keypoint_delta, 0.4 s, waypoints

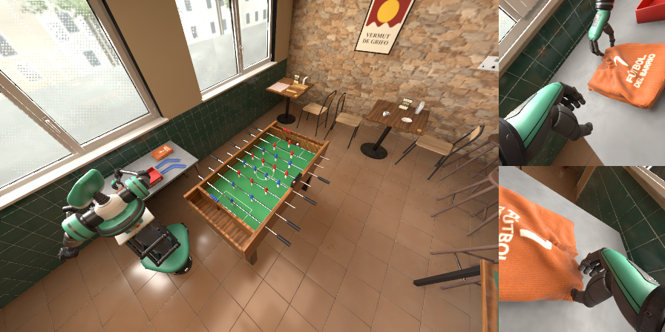R -1479 1407 1025, -1 100 0, -88 -1 -48, 41, tips 15 19 124, 21 74 125, 4 75 125, -12 75 122, -27 77 109. L -1524 1317 734, 0 100 1, 42 1 -91, 41, tips 15 -19 124, 21 -75 125, 4 -75 125, -13 -75 122, -27 -77 109. Base. Camera 1436, -4 74 67, 100 6 0

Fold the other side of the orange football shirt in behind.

R487473496493500503508499497t500500500i500500500m500501500r500500500l500500501 L500500500498500504501500496i500500500m500500499l500500500 B500500500
